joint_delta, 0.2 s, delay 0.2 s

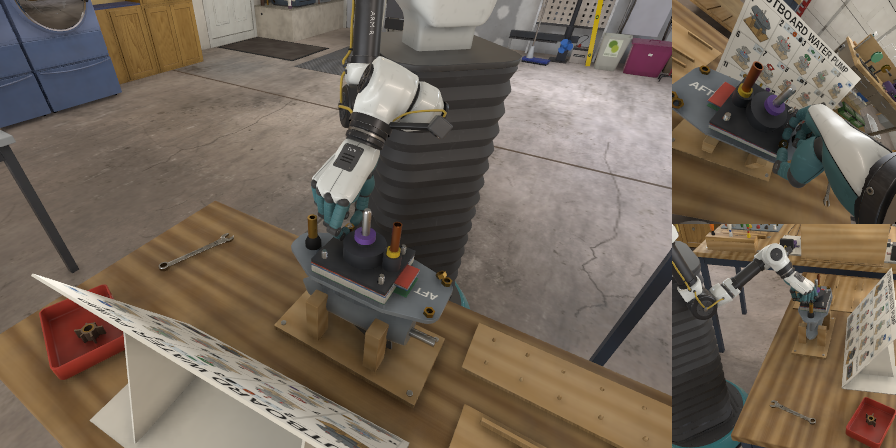R joints 9 6 107 -22 -90 45, 443 -336 194, 0 0 -100, 64 -77 0, 5, tips 18 32 106, 20 62 108, 7 43 72, -10 40 64, -22 39 57. Torso joints 450. Base. Camera 891 -458 562, -77 18 -61, 21 98 1

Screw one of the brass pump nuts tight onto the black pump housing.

R485520523548521447495t501509496i499491496m500500500r500501500l501501500 B500500500
